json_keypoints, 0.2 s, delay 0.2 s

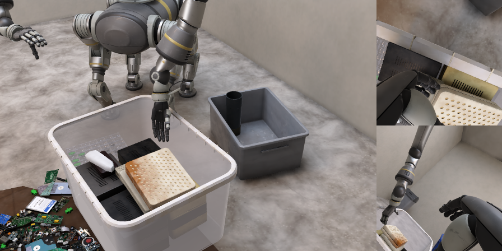R 518 -190 519, 28 67 -69, 23 65 72, 81, tips 12 -11 103, 18 89 104, 3 90 105, -11 90 102, -23 85 87. L 617 329 304, 80 37 -47, 39 27 88, 75, tips 12 4 104, 18 -83 105, 4 -83 105, -10 -83 102, -23 -83 88. Camera 1717 772 1151, -78 -26 -57, -29 96 -3
{"right": {"points": [484.8, -270.2, 601.2, 506.6, -222.6, 482.1, 530.1, -157.3, 555.0], "thumb": [12.3, -10.8, 103.1], "index": [17.7, 88.9, 104.1], "middle": [3.4, 89.5, 105.4], "ring": [-10.8, 89.8, 102.4], "little": [-23.0, 84.8, 87.4]}, "left": {"points": [521.3, 284.8, 359.9, 635.8, 342.4, 345.2, 599.0, 316.4, 261.9], "thumb": [12.4, 4.2, 104.3], "index": [17.5, -82.9, 105.2], "middle": [3.5, -83.1, 105.1], "ring": [-10.4, -83.2, 102.1], "little": [-23.4, -83.1, 87.8]}}

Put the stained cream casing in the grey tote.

{"right": {"points": [484.9, -270.2, 601.3, 506.6, -222.4, 482.3, 530.1, -157.4, 554.8], "thumb": [12.3, -11.5, 102.7], "index": [17.7, 88.2, 104.6], "middle": [3.5, 89.7, 105.4], "ring": [-10.7, 89.4, 102.4], "little": [-23.4, 87.4, 85.5]}, "left": {"points": [517.6, 281.4, 337.0, 632.3, 339.1, 324.3, 596.6, 314.1, 240.4], "thumb": [12.5, 4.2, 104.3], "index": [17.5, -82.9, 105.3], "middle": [3.6, -83.5, 105.1], "ring": [-10.4, -83.4, 102.2], "little": [-23.6, -83.5, 87.7]}}
